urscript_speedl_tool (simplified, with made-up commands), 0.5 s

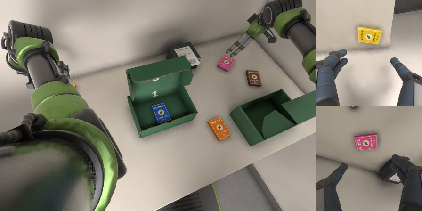R 377 502 581, -23 96 18, -60 1 -80, 102, tips 0 -60 145, 12 59 147, -12 59 147. L -360 506 385, -5 94 35, -99 0 -16, 101, tips 0 60 145, 12 -59 146, -12 -59 146. Base. Camera 636, 6 88 47, 100 -6 0

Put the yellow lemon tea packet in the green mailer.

right: speedl(in_tool([0.002, -0.007, 0.004, -0.01, 0.00, 0.00]), a=5)
right: rq_move(48)
right: set_thumb([0.000, 0.000, 0.000])
right: set_index([0.000, 0.000, 0.000])
right: set_middle([0.000, 0.000, 0.000])
left: speedl(in_tool([-0.004, -0.006, 0.001, 0.00, 0.01, 0.00]), a=5)
left: rq_move(49)
left: set_thumb([0.000, 0.000, 0.000])
left: set_index([0.000, 0.000, 0.000])
left: set_middle([0.000, 0.000, 0.000])
set_base([0.002, -0.003, -0.002])
